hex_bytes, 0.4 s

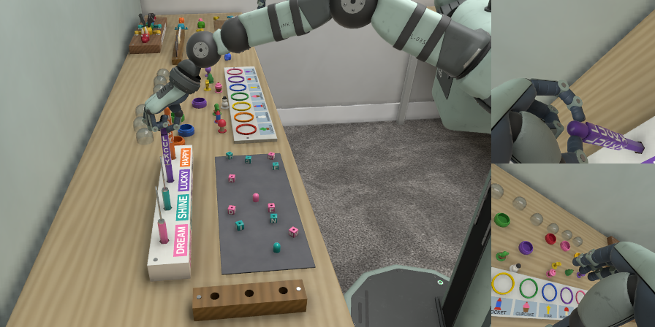R 83 270 1217, 0 100 0, -89 0 46, 81, tips 13 -10 103, 18 89 104, 3 90 105, -11 90 102. L -181 432 792, 0 100 0, 96 0 30, 1, tips 8 -29 90, 23 -47 92, 5 -37 60, -9 -35 53. Base. Camera 600, -1 54 84, 100 1 0

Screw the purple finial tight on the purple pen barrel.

800800800800800800000800800800800800800800800800800800800800800800800800800E7B8398358007D07BA800800800800800800800800800800
